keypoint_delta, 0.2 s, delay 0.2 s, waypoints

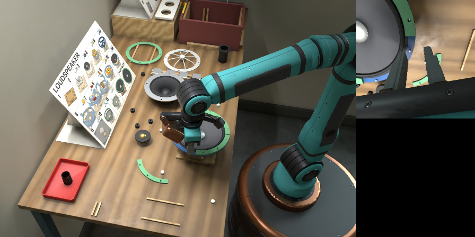R 62 898 707, 1 100 0, 7 0 -100, 26. Base. Camera 1848, 2 73 68, 100 -3 0

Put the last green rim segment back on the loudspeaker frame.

R403546480522499496473499506 B500500500
